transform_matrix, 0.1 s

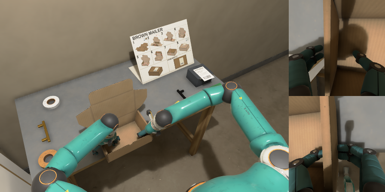R 547 -41 9, 39 9 -92, -1 -100 -10, 17, tips 0 -26 129, 12 8 129, -12 8 129. L 565 185 30, 17 15 -97, -1 -99 -16, 76, tips 0 50 145, 12 -43 145, -12 -43 145. Base. Camera 45 276 930, 58 -34 -74, -50 -87 1
right matrix: 0.921 -0.006 0.390 0.547 -0.043 -0.995 0.085 -0.041 0.388 -0.095 -0.917 0.009; gripper: 0.017; thumb: 0.000 -0.026 0.129; index: 0.012 0.008 0.129; middle: -0.012 0.008 0.129
left matrix: 0.985 -0.013 0.169 0.565 -0.039 -0.988 0.152 0.185 0.165 -0.157 -0.974 0.030; gripper: 0.076; thumb: 0.000 0.050 0.145; index: 0.012 -0.043 0.145; middle: -0.012 -0.043 0.145
base: 0.000 0.000 0.000

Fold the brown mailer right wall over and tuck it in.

right matrix: 0.919 -0.006 0.395 0.547 -0.033 -0.997 0.063 -0.041 0.394 -0.071 -0.917 0.009; gripper: 0.000; thumb: 0.000 -0.010 0.121; index: 0.012 -0.009 0.122; middle: -0.012 -0.008 0.122
left matrix: 0.985 -0.012 0.173 0.562 -0.041 -0.985 0.169 0.183 0.168 -0.173 -0.970 0.061; gripper: 0.075; thumb: 0.000 0.048 0.144; index: 0.012 -0.042 0.145
